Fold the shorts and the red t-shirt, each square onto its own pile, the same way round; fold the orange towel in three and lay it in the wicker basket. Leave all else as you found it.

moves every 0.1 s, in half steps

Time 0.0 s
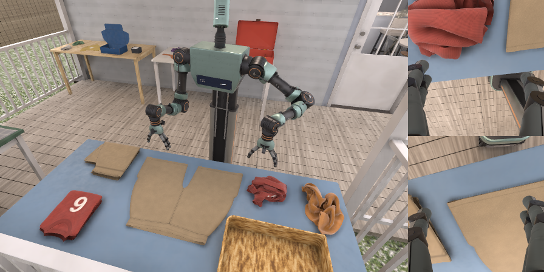C536 R431716520500600500591500459126t500425646i512574647m488574647e461685589 L584707476500600500409500541126t500575645i512426647m488426647e642645530

R499498502 L500498502
R480498503
R449498502498498500500
R425496503496498501500
R419492505494498501500
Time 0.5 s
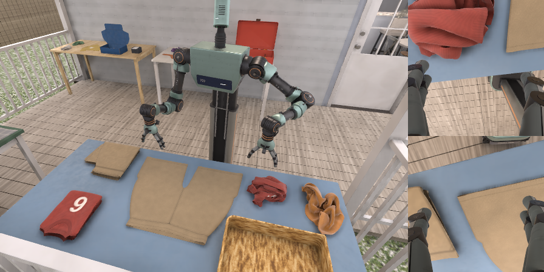C536 R420716520499600499592500460126t500425646i512574647m488574647e451683590 L584707475500600500409500541126t500575645i512426647m488426647e642645530

R419488505494498501500
R423484504496498501500
R425480503496498501500 L501498504
R427476505494498501500
R428470507494496501500
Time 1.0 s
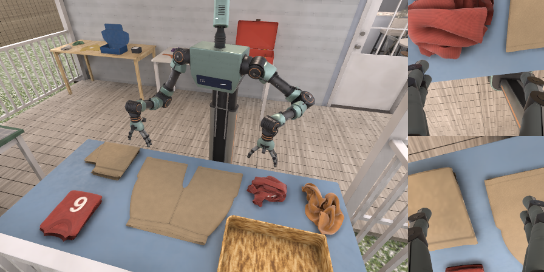C536 R400711520499600494593499462126t500425646i512574647m488574647e431677594 L584707476500600500409500541126t500575645i512426647m488426647e642645530

R428466507496496501500
R430462508496498501500
R434458507494498501500
R436454509
R441452510496496501500
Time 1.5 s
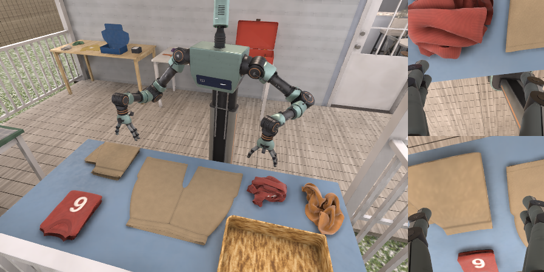C536 R384702522498600491593498464126t500425646i512574647m488574647e416667597 L583707476500600500409500541126t500575645i512426647m488426647e642645530

R445446509496496501500
R449444510497498503500
R451438510497498503500
R455436511496498501500
R460432512496498501500
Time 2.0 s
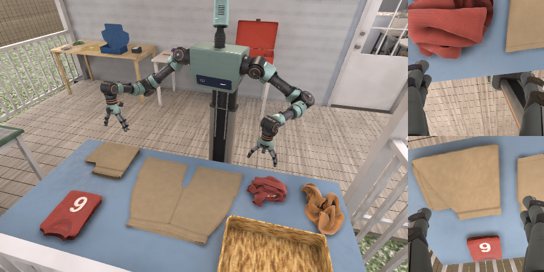C536 R369685524497599487594498467126t500425646i512574647m488574647e405656597 L583707476500600500409500541126t500575645i512426647m488426647e642645530

R464430513496496501500
R466428512
R470428511497498503500
R480446509
R491472506
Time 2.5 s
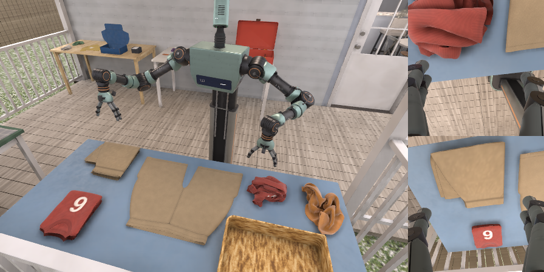C536 R361669526496599485595499469126t500425646i512574647m488574647e399647597 L583707476500600500409500541126t500575645i512426647m488426647e642645530

hold
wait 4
R503498503
hold
hold
R505502505t500501500i500499500m500499500 L500498498t500499500i500501500m500501500
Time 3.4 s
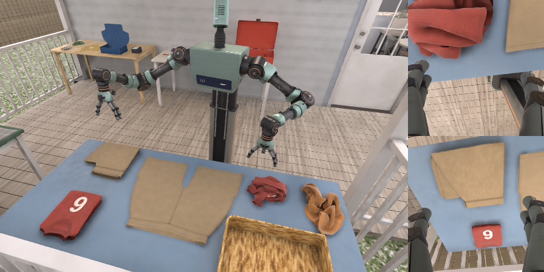C536 R362669526496599485595499469126t500425646i512574647m488574647e398647597 L583707476500600500409500541126t500575645i512426647m488426647e642645530

R525520511t500509500i500491500m500491500 L490498484495496503500t500491500i500509500m500509500
R547540518502502500500t500512500i500488500m500488500 L480498468491490506500t500488500i500512500m500512500
R560550521502504500500t500511500i500489500m500489500 L472496459487488507500t500489500i500511500m500511500
R563550522502504500500t500508499i500490499m500490499 L469496458487488507500t500491500i500511500m500511500
R562550520501504498500t500507500i500489500m500489500 L468496460487488507500t500493500i500511500m500511500
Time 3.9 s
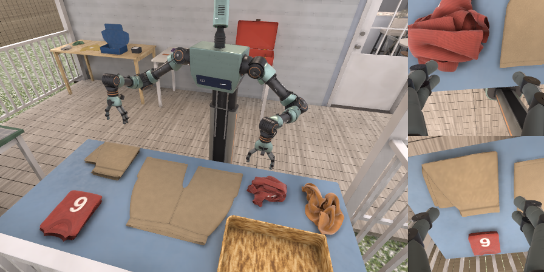C536 R373679530496599486594499467105t500438646i512560647m488560647e401650608 L578707467496600492406499534105t500562646i512440647m488440647e634656530

R562552520503504497500t500506500i500489500m500489500 L464496461487488507500t500494500i500511500m500511500
R562550520t500506500i500488500m500488500 L465496463487488507500t500494500i500511500m500511500
R565550522502504500500t500507500i500489500m500489500 L463496464485488508500t500494500i500511500m500511500
R563548522502504500500t500508500i500489500m500489500 L462496468485488508500t500493500i500511500m500511500
R565548522503504497500t500508500i500488500m500488500 L458496471486488510500t500492500i500511500m500511500
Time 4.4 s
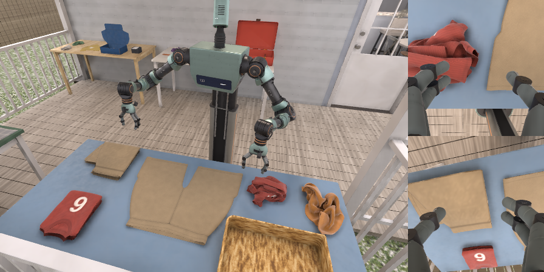C536 R389693535496599489593500464079t500448646i512543647m488543647e406656617 L568706457491598480403495523079t500552646i512456647m488456647e620668530

R564546520504504499500t500508500i500495500m500495500 L457494473488488509500t500491500i500505500m500505500
R566546519502504500500t500509500i500495500m500495500 L455494474487488507500t500491500i500505500m500505500
R567544521502504500500t500509500i500497500m500497500 L453494476493490504500t500491500i500504500m500504500
R567542523504504499500t500509500 L452494480497494503500t500491500
R569542523t500503499i500495499m500495499 L451494483499496502500t500497499i500504499m500504499
